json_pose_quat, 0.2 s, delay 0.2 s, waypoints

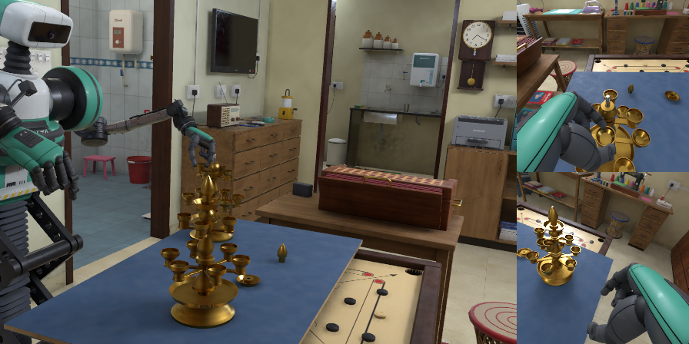R 457 -300 334, 0 37 -93, 100 0 0, 28, tips 15 17 124, 15 77 126, 6 43 74, -10 40 66, -21 39 59. L 385 425 270, 19 -52 -83, -94 -35 0, 14, tips 15 -26 124, 15 -65 125, 7 -45 63, -10 -43 56, -22 -42 51. Base. Camera 1142 -1053 581, -35 92 -20, 93 36 6
{"right": {"position": [0.457, -0.300, 0.334], "rotation": [0.132, -0.695, -0.694, -0.133], "gripper": 0.028, "thumb": [0.015, 0.017, 0.124], "index": [0.015, 0.077, 0.126], "middle": [0.006, 0.043, 0.074], "ring": [-0.010, 0.040, 0.066], "little": [-0.021, 0.039, 0.059]}, "left": {"position": [0.385, 0.425, 0.270], "rotation": [0.168, 0.785, -0.546, 0.238], "gripper": 0.014, "thumb": [0.015, -0.026, 0.124], "index": [0.015, -0.065, 0.125], "middle": [0.007, -0.045, 0.063], "ring": [-0.010, -0.043, 0.056], "little": [-0.022, -0.042, 0.051]}, "base": [0.000, 0.000, 0.000]}

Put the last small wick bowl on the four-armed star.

{"right": {"rotation": [0.130, -0.695, -0.695, -0.130], "middle": [0.006, 0.044, 0.073], "little": [-0.021, 0.040, 0.059]}, "left": {"position": [0.386, 0.425, 0.260], "rotation": [0.168, 0.785, -0.546, 0.239], "gripper": 0.000, "thumb": [0.016, -0.040, 0.120], "index": [0.017, -0.052, 0.121], "middle": [0.007, -0.044, 0.064], "little": [-0.021, -0.041, 0.052]}}
